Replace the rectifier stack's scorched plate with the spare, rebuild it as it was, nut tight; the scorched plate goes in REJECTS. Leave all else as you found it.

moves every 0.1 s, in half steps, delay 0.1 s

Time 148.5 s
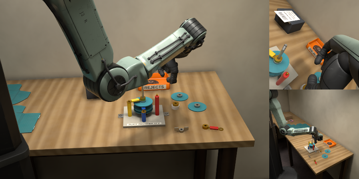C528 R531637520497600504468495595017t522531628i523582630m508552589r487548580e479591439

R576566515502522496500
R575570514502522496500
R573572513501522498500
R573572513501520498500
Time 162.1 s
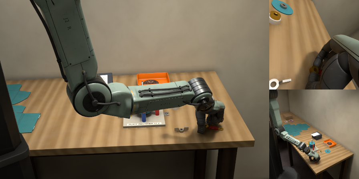C528 R560670487503600504560495580007t522536629i524573631m508552589r487548580e467595426

Rt501509496i502490495r500500496
Rm500500496
Rt501510497i502490496m500500496r500500497
Rm500500496r500500497
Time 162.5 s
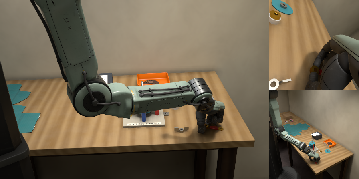C528 R560670487503600504560495580006t522537628i524572630m508552585r487548576e467595426

Rt501510496m500500496r500500497
Rm500500496r500501497
R500500500m500500496r500501497
R499482502
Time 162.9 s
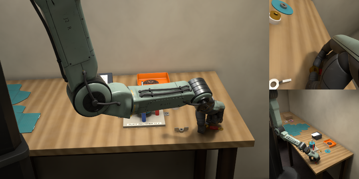C528 R560670487503600504560495580005t522537628i525572630m508552579r487549572e467595426

R496462503m500501498r500501497
R478448511
R460440519
R444436526m500501499r500502499
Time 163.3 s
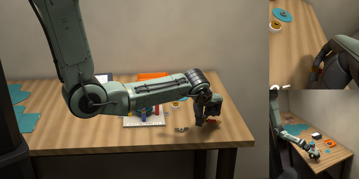C528 R555660490504600504560495580006t522538628i525572630m508553577r487550568e461595424

R436432529
R433432529
R435432530
R434434532
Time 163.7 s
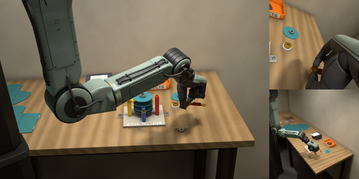C528 R541644496504600504560494580006t522538628i525572630m508554576r487552568e453595420

R431434533501500503500
R426442535
R423448535
R420458538499500502500
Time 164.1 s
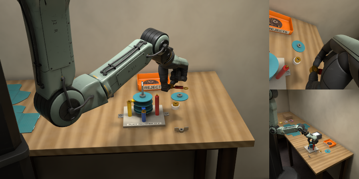C528 R525631504504600504560495579006t522538628i525572630m508554576r487552568e449595415

R416468540
R417482539
R425494536502500501500
R451512523
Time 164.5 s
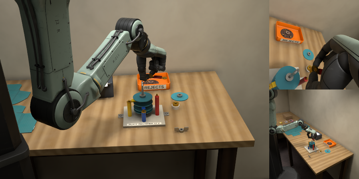C528 R509626511504600504561495579006t522538628i525572630m508554576r487552568e449595412

R478526511
R494520503
hold
hold
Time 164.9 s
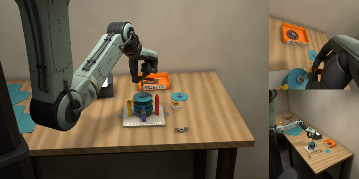C528 R504630514503600504561495579006t522538628i525572630m508554576r487552568e449595410

hold
R500504500498506499500
R500508500499510497500
R500510500
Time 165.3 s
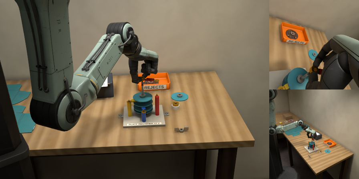C528 R504631514504600503563495577006t522538628i525572630m508554576r487552568e449595410

R498512499
R500514500
R500516500
hold
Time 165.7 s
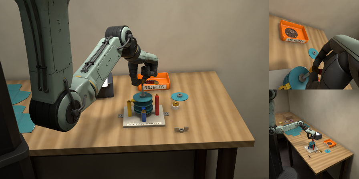C528 R504634514504600504564494577006t522538628i525572630m508554576r487552568e449595409

R500502500501500498500
hold
hold
R500518500
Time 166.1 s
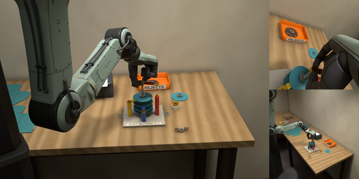C528 R504634514505600504564494577006t522538628i525572630m508554576r487552568e449594409

R500538500
R500542500
R500536500
R501522498
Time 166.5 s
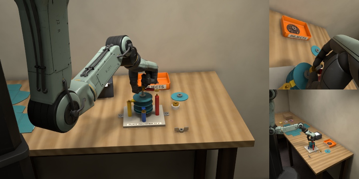C528 R504643514505600504564494577006t522538628i525572630m508554576r487552568e448594408

hold
hold
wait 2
R500500500500502500500
R500506500
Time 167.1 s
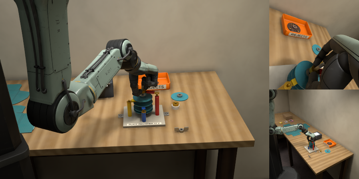C528 R504644513505600504564494576006t522538628i525572630m508554576r487552568e448594407

R500512500
R500514500
R500512500
R500508500
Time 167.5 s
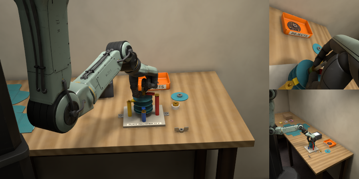C528 R504646513505600504565494576006t522538628i525572630m508554576r487552568e448594407

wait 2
Rt502508497i501492496
Rt500503499i500497499
R500502500t500499500i500501500
hold
Rt500499500i500501500
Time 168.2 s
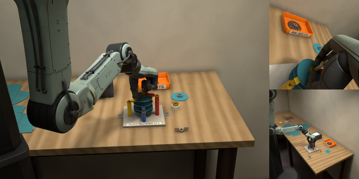C528 R504647513505600504565494576008t522536628i524574631m508554576r487552568e448594407

Rt500498500i500501500
Rt500496500i500503500
Rt500494501i499507499m500499504r500499503
Rt500497501i499505500m500500507r500499506
Rt500500501m500500507r500499506
R500494500t500502500m500500507r500499506
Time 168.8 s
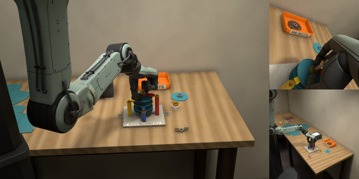C528 R504647513505600504565494576016t522531629i523579630m508553580r487551571e448594407

R500470500m500499506r500498505
R500442500m500499505r500498505
R500426500
R503426504498498499500t500498500i499502500m500500502
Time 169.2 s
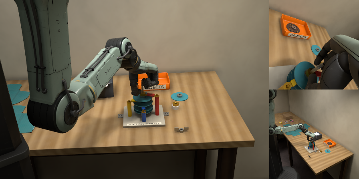C528 R504640513505600504565493576014t522533629i523580631m508553588r487549578e448594408

R518444517497488501500
R535468531499478502500i500502500
R550496541499472502500
R556514547499468502500
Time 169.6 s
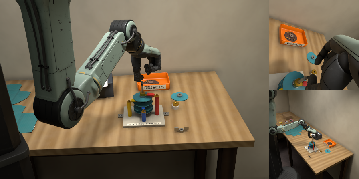C528 R509628518505600504555494583017t522531629i523582631m508553590r487548579e453595418

R560526549502466501500
R561538550502468501500
R560550549502470501500
R558558548503472499500
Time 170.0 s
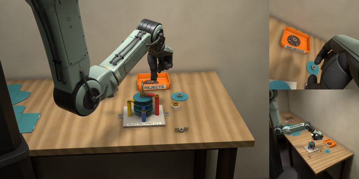C528 R522635529502600505533495594017t522531629i523582631m508553590r487548579e464594432

R554562546503474499500
R549564543500476500500
R543560538500480500500
R539554533503482499500
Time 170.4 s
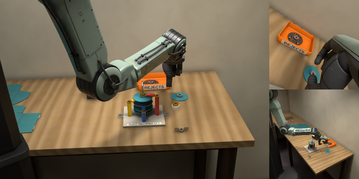C528 R534649539500600505513495599017t522531629i523582631m508553590r487548579e477590444

R536552529503482499500
R533548527501484498500
R529544525500486500500
R524536522500488500500
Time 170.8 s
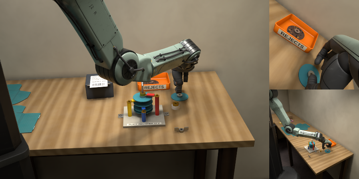C528 R542660546500600506500494600017t522531629i523582631m508553590r487548579e489584455

R512518511
hold
hold
hold
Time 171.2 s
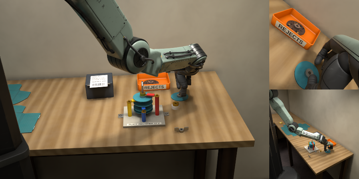C528 R545663548499600506496494600017t522531629i523582631m508553590r487548579e492581458

hold
hold
R502502501
R500502500
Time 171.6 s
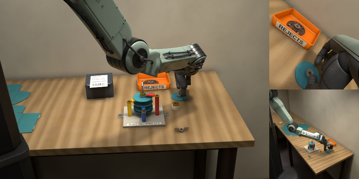C528 R544663548500600506496494600017t522531629i523582631m508553590r487548579e492581458

hold
hold
hold
R501514503
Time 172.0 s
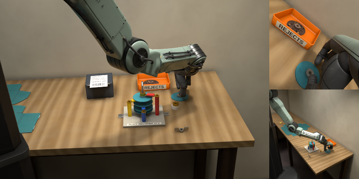C528 R544664548500600506496494600017t522531629i523582631m508553590r487548579e492581458

R503528504
R503530504
R501524503
R498514499
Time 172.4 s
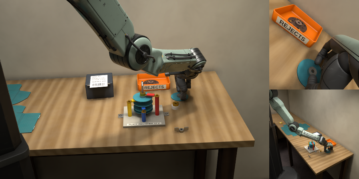C528 R545669548499600506496494600017t522531629i523582631m508553590r487548579e495579461

hold
hold
Rt501501501i500498500
Rt500504501i500495500
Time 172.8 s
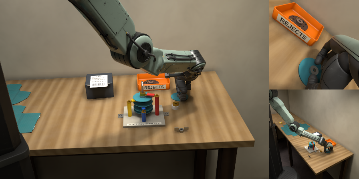C528 R545670548500600506496494600016t522532628i523582631m508553590r487548579e495579461

hold
Ri500495500
Ri501495500
Rt501497501i501495500
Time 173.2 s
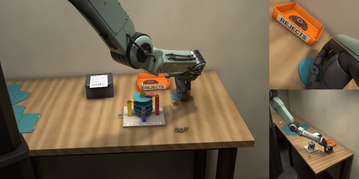C528 R545670548500600506496494600009t522536628i524575631m508553590r487548579e495579461

Ri501495500
Rt500501500i500498499m500500499
Rt501509497i501493496m500500497r500500497
Rt501515494i502488493m500499496r500500496
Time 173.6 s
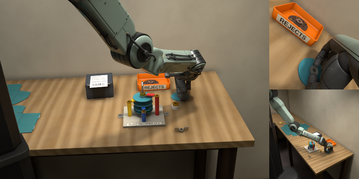C528 R545670549500600506496494600009t522535628i524572631m508553589r487548579e495579461

Rt502515494i503487493m500500496
Rt502516494i503485493m500500496r500500497
Ri503485492m500500496r500500497
Rm500500496r500500497
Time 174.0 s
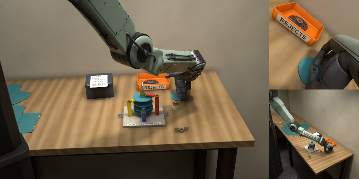C528 R545670548500600506496494600007t523537628i525572631m508552584r487548575e495579461

Rm500500496r500501497
R498502499m500500496r500501497
R498484499
R496464495500498500500m500501497r500501497
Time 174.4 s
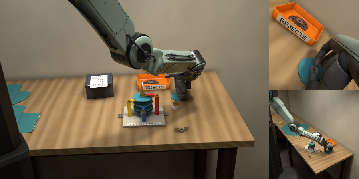C528 R545668548499600506496494600006t522537629i526572631m508552578r487549570e494579460

R486450488500496500500
R473446478500494500500
R465442472498492499500m500501499r500502499
R459440466497490501500
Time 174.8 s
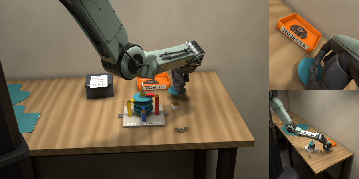C528 R540656544500600505492495600007t522537629i526572631m508554576r487551568e486585452

R456436464497490501500
R452430459497488501500
R446424457497488501500
R441426454497486501500
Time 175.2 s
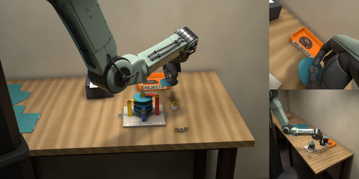C528 R529641535501600504484496599007t522537629i526572631m508554576r487552568e477590443

R439432450496486503500
R434442445496484503500
R431452443495480502500
R427468441495480502500
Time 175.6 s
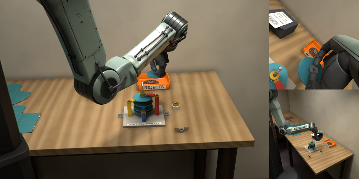C528 R516629525500600503474497596007t522537629i526572631m508554576r487552568e471593437

R430484445495480502500
R454508463496486503500
R480524482
R494522494497498501500
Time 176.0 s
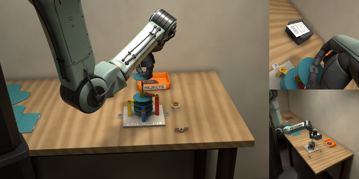C528 R504628515500600500463500593007t522537629i526572631m508554576r487552568e462595429

hold
hold
hold
hold
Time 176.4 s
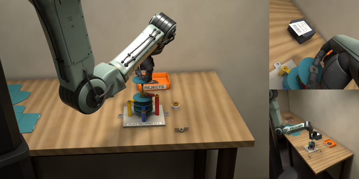C528 R504629515500600500462500593007t522537629i526572631m508554576r487552568e462595429

hold
hold
R500498500t503516492
hold
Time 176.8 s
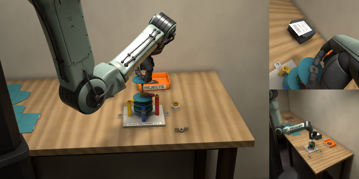C528 R504629515500600500462500593007t522537629i526572631m508554576r487552568e462595429

hold
hold
R503504499504500505500
R503508499507500508500
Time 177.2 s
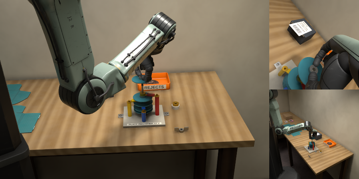C528 R504629515499600501462499593007t523537629i526572631m508554576r487552568e462595429

R501510498
R500512500
R500516500
R498516499
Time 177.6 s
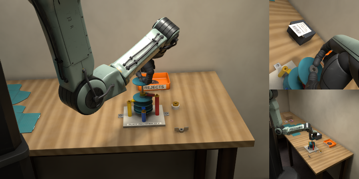C528 R504632515496600503462496592007t523537629i526572631m508554576r487552568e462595428

hold
R500502500
hold
hold
R500524500
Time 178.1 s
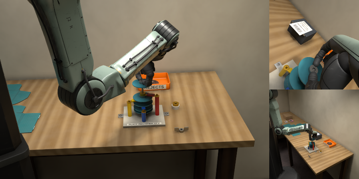C528 R504634515496600503462496592007t523537629i526572631m508554576r487552568e462595428

R500546500
R500546500
R500534500
R500518500
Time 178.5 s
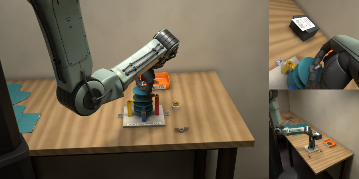C528 R504642515496600502462496592007t523537629i526572631m508554576r487552568e461595427

hold
hold
Rt502512495i501489495
R500500500t500504498i500496498
Rt500499500i500501500
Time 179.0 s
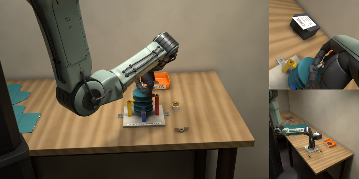C528 R504643515497600503462496592007t523537629i525572631m508554576r487552568e461595427

hold
Rt500499500i500501500
Rt500499500
Rt500496500i500503500
Rt500493502i499507500m500499504r500498503
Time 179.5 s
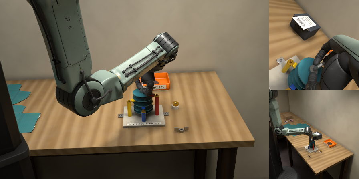C528 R504643515497600503462496592011t523535629i525575631m508554576r487552568e461595427

Rt499494500i498507499m500498508r500499506
Rt499498500i498504500m500498509r500499506
R500496500m500499508r500499507
R500468500i500499500m500500506r500499505
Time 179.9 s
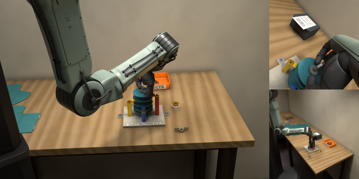C528 R504643515497600502462496592018t522530629i523581631m508552586r487550575e461595427

R502438501t500498500i499502500r500498505
R513428505501500498500t500496500i499504500
R529442509t500497500i499504500
R556486519502500496500
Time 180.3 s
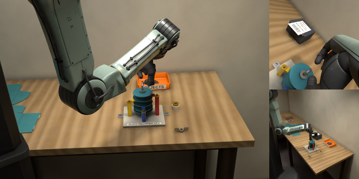C528 R507629516498600503462496592022t522527629i522585631m508552589r487548579e464595430

R579532527501500494500
R582562529501500494500
R574576527503500495500
R565584522503500495500
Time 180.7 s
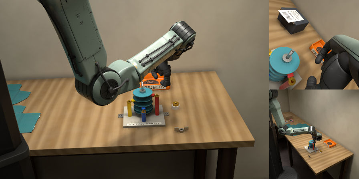C528 R524641522501600505462496592022t522527629i522585631m508552589r487548579e474592438

R558586519501500494500
R552582517501500494500
R544570515503500495500
R526540507
